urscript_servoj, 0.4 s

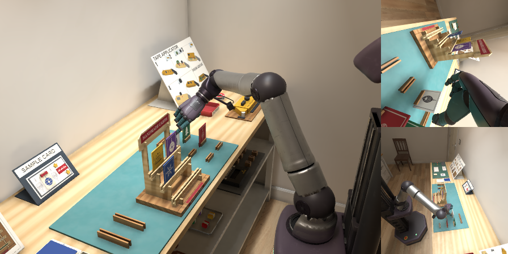R joints 35 35 -18 71 60 84 -153, 556 -294 120, 57 -11 -82, 19 98 0, 53, tips 15 1 124, 15 93 125, 6 43 74, -10 40 66, -21 39 60. Torso joints 501. Base. Camera 160 902 796, 25 -84 -47, -96 -27 -2
servoj([0.6144, 0.6024, -0.3127, 1.2428, 1.0439, 1.4664, -2.6756])
rq_move(115)
set_thumb([0.015, 0.001, 0.124])
set_index([0.015, 0.093, 0.125])
set_middle([0.006, 0.043, 0.074])
set_ring([-0.010, 0.040, 0.066])
set_little([-0.021, 0.039, 0.060])
set_torso([0.501])
set_base([0.000, 0.000, 0.0000])

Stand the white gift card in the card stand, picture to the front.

servoj([0.6090, 0.6610, -0.2994, 1.2224, 1.0598, 1.4288, -2.6940])
rq_move(114)
set_thumb([0.015, 0.000, 0.124])
set_little([-0.021, 0.039, 0.059])
